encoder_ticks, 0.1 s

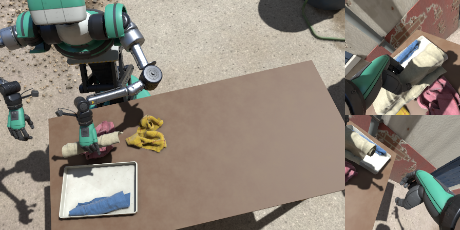R joints 101 74 -88 129 55 -68 61, 503 -228 995, 14 0 -99, 99 1 14, 40, tips 15 19 124, 21 74 125, 4 74 125, -13 74 122, -28 77 109. L joints 78 29 -64 100 39 -88 59, 585 56 975, 6 0 -100, -100 0 -6, 26, tips 19 -15 125, 20 -58 126, 3 -54 127, -12 -52 122, -28 -88 109. Torso joints 229. Base. Camera 1007 488 2154, -42 -5 -91, 4 100 -7
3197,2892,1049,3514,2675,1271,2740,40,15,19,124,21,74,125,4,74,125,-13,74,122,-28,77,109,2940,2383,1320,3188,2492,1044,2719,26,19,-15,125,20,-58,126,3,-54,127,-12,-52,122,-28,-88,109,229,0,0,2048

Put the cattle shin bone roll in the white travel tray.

3197,2892,1049,3515,2675,1271,2740,40,15,19,124,21,74,125,4,75,125,-13,75,121,-28,77,109,2941,2381,1320,3184,2492,1045,2717,11,17,-43,119,20,-44,121,4,-44,122,-12,-49,121,-28,-90,109,229,0,0,2048
